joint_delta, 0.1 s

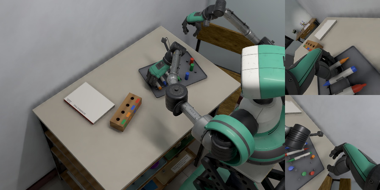R joints 63 44 -25 104 55 -93 17, 575 -235 216, 1 1 -100, 96 26 2, 27, tips 15 26 124, 24 68 126, 6 68 125, -10 40 66, -22 39 60. L joints 90 -7 -92 49 52 -105 127, 597 -6 27, 3 0 -100, -32 -95 -1, 20, tips 15 -29 124, 21 -64 125, 4 -65 125, -12 -65 122, -27 -67 109. Torso joints 204. Base. Camera -145 918 1486, 39 -44 -80, -72 -69 3

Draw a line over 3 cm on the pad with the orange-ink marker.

R500500500500500500500501t500500500i500500499m500500500r500500500l500500499 L497500499501498502502501t500500500i500500500m500500500r500500500l500500500 B500500500
